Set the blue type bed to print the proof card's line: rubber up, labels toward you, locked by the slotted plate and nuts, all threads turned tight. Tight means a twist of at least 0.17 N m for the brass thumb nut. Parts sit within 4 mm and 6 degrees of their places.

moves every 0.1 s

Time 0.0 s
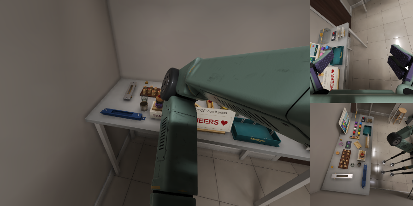C539 R576548258574566514480541411120e518550328

hold
R498500503500500501500e491500501
R494500509500500502492e477501503
R487500519501499504500e459502504
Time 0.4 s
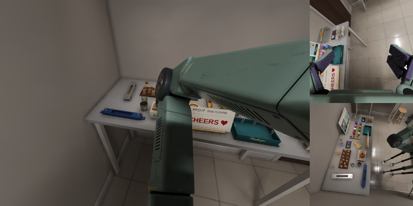C539 R574548260572568514479541411114e513550328

R480500531501499506488e441506502
R475501539501499508500e430511499
R472501545502498510489e427510493
R470500546502498510500e429508485
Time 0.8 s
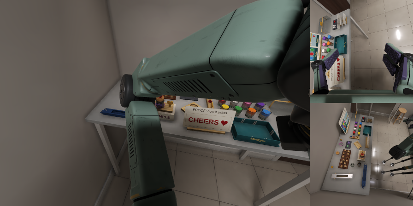C539 R564548276563575517476540412099e487553328

R469500547502498511488e431506479
R469501548502498511500e436502473
R470500548502498510489e443498469
R470500547502498510500e449493465
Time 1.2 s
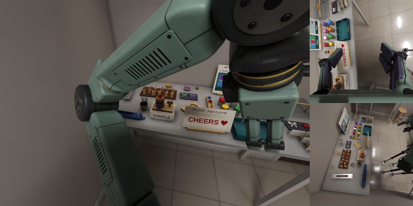C539 R551548296552583520472538412084e460555318

R470500546503498510489e455488462
R470500546503498511500e462483460
R471500546503498510489e475486469
R471501547503498510500e483487475
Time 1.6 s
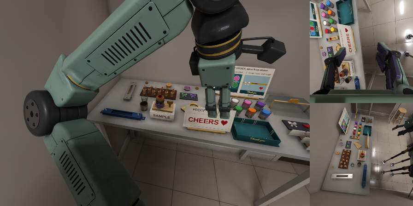C539 R539548316538589524469537412070e445550303

R470501548503498511489e489487481
R470500547503498511500e496491490
R470500547503498511488e499492494
R471500547503498510500e501490494
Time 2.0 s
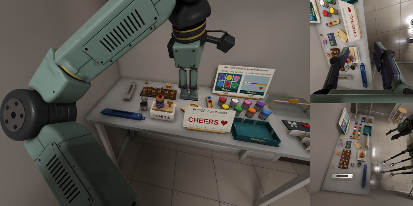C539 R526549335524593527465534413055e442547298

R471500547503497510489
R470500547503497511500
R471500547504498511491
R473500546504498511500
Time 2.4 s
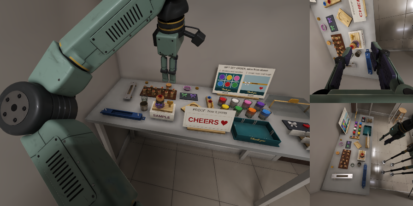C539 R514549352512595530463532413044e443543297

R475499542503498510496
R481499534502499508500
R487500523502499505500
R494500512502499503500
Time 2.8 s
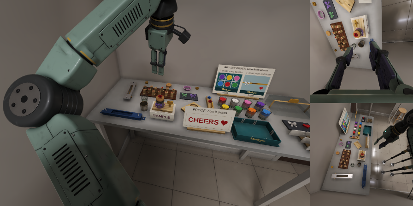C539 R505549367501595532462530412040e447541299

hold
hold
hold
hold
hold
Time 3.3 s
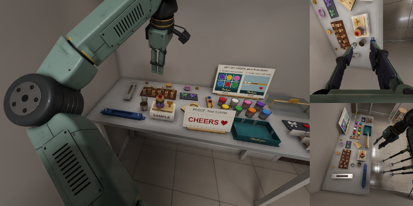C539 R505549367500594533462530413040e447541300

B501500500
B507500501
B518499503
B530498506
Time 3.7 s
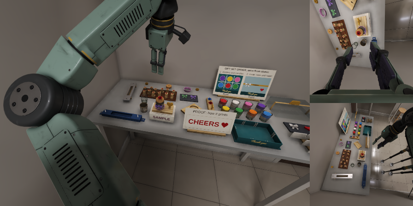C539 R505548368500594533462531413040e447541300

R501502503 B541498508
B552498510
B560498512
B564497513
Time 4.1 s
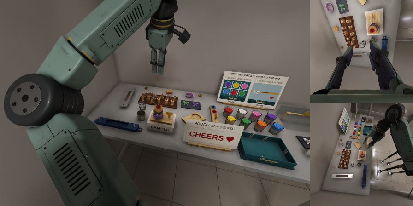C539 R505549368500594533462530413040e446541297

B568497513
B569497513
B568497513
B563497513
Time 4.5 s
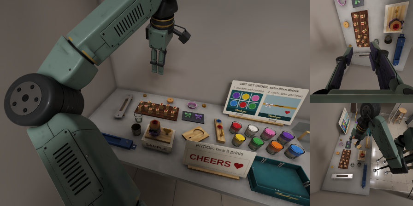C539 R505549368500594533462530413040e446541296

B557498511
B547498509
B538498507
B527499506
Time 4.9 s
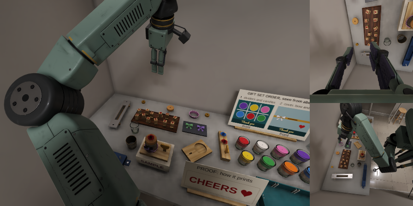C539 R505549368500595533462530413040e447541299

B515500503
hold
hold
hold
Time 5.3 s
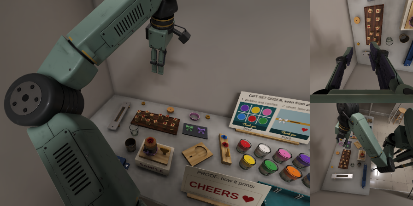C539 R505548368500594533462530413040e447541300

hold
hold
hold
hold
R500501501498500500497
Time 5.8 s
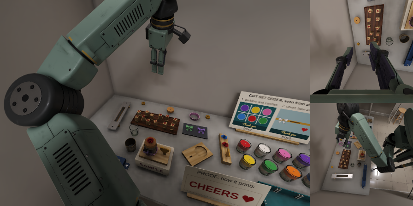C539 R505548368500594533462530413040e447541300

R500502501495499500493
R501507503492495499500
R502513504490490497495
R501519505490486496500
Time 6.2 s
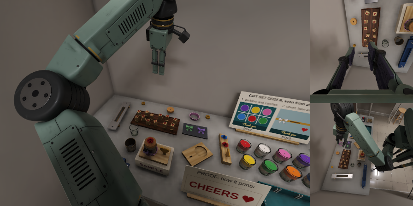C539 R505551369500597523468522408030e450541303

R501523505492483496500
R501525504495481497500
R501525504496481497497
R501525504497481497500
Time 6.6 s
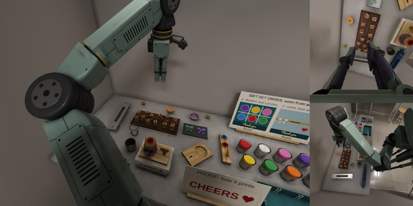C539 R506560370500599515491515401029e450544305

R501525504498481497500
R501525504499481498500
R501525504500480498500
R501525503500480498500
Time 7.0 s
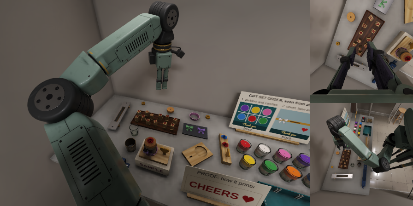C539 R506572372500599512523512403027e449547305

R500525503500481497500
R500525503500481497500
R500526504500480497500
R501525504500481498500
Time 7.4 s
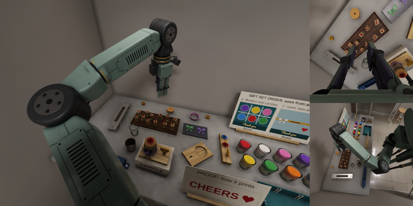C539 R506583374500599512550510414027e446551305

R501526504500481498497
R501526503500481498497
R501526503500480497500
R501525503500480497500
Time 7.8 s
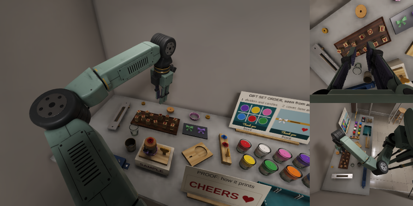C539 R507594375500599512572508431024e445555306

R501525504500480498500
R501525504499481498500
R501525504499481498500
R501525504499481498500
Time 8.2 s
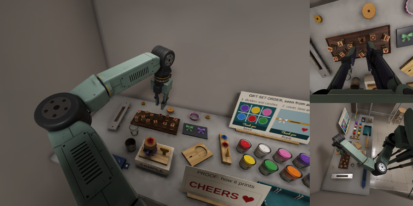C539 R507603377500599511587505451024e445558307

R501524505498482498500
R501521505494485498500
R501518505492488499500
R501516504493493500500
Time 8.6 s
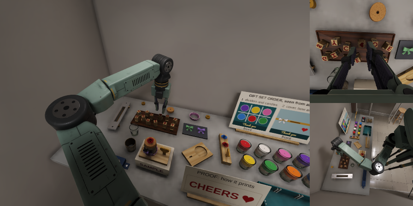C539 R507613379500600503597500475024e447562310

R501515502
R500509501
R500503500500500500500
hold
hold
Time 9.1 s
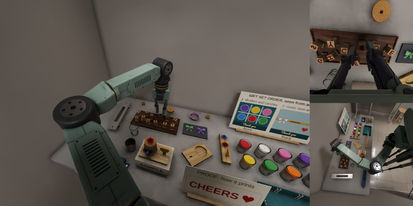C539 R508617379500600500597500477024e448564312

R500507500500501500500
R499513500
R499517500500501500500
R500516501
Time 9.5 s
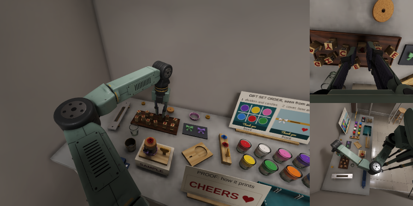C539 R507621379500600500597500477024e448566312

R500510500
hold
R500500500
R500500500500500500492
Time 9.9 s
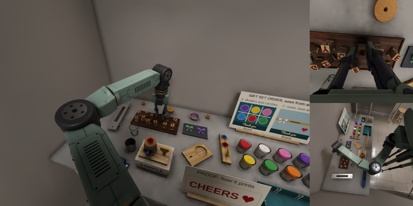C539 R507624379500600500597500476024e448567312

hold
hold
hold
R500500500500500500497
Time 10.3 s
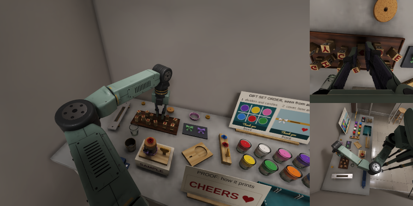C539 R507624379500600500597500476018e447567312

hold
hold
R500493500
R500485500
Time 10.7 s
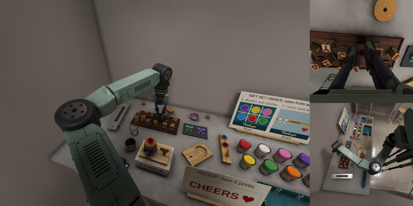C539 R507624379500600500597500476017e448567312

R497472499502499500500e497491495
R493464496505497500500e492485489
R486466492510494501500
R480472488513490501500
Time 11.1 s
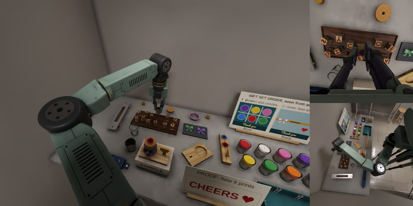C539 R503610377499599510598503482017e444561307

R474479484513487500500
R471481482512486499500
R470485481510485499500
R469487480508483498500
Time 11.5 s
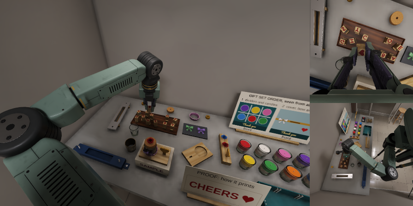C539 R492602370496596526600503504017e433556291

R468490480506483498500
R468493480504483498500
R469495480503483497500
R468497479502482497500
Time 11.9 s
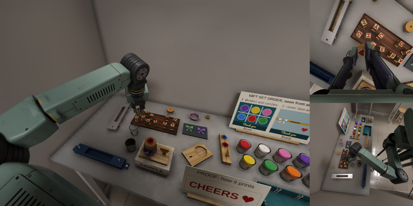C539 R478599361493595531596498529017e425555276

R468498479501481497500
R469500480500482497500
R469500480500482497500
R470500480500483497500
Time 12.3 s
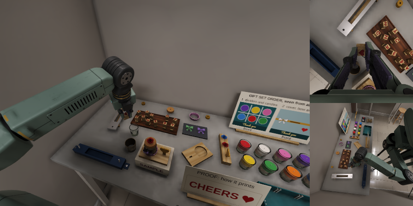C539 R467599354489595530587494549017e421556263

R469500479500482497500
R469501480500482497500
R468503479499482497500e496505473
R468504479499482496500e497507475
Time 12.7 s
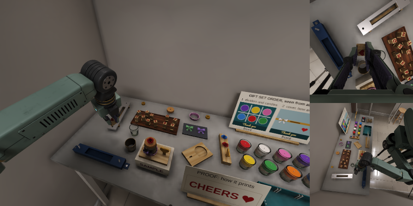C539 R452600344486595526568490572017e419557251

R468506478498482495500
R467507478496483495500
R468510478494484494500
R469513479493484493500
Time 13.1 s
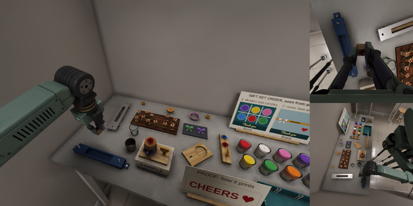C539 R439603335489598518548490587017e418560240

R471516480491486493500
R473519481489488492500
R478524485490491493500
R485528489492494494500
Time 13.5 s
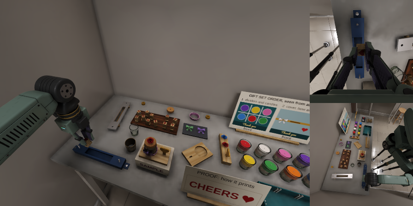C539 R429612328498600503532498595017e418563237

R493526494495497497500
R498519498
R500510500
hold
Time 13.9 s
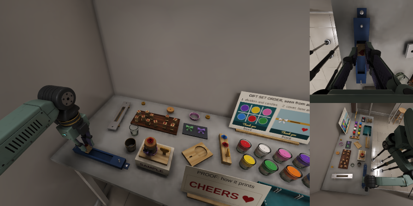C539 R428619326500600500531500595017e417567237

hold
hold
R500503501
R499506501
R499508501
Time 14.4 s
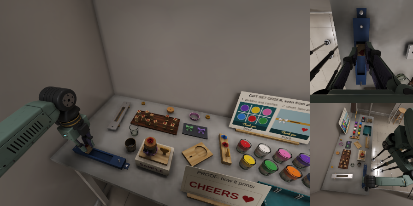C539 R427620327500600500531500595017e417567237

R499509500
R499508500
R499506501
hold
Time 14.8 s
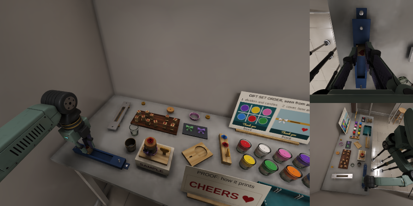C539 R427623327500600500531500595017e417569237

hold
R500500500
hold
R500500500500500500506
hold
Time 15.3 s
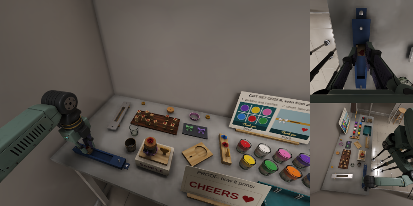C539 R427623327500600500531500595022e417569237

hold
hold
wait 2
Re499507500
Re498516502
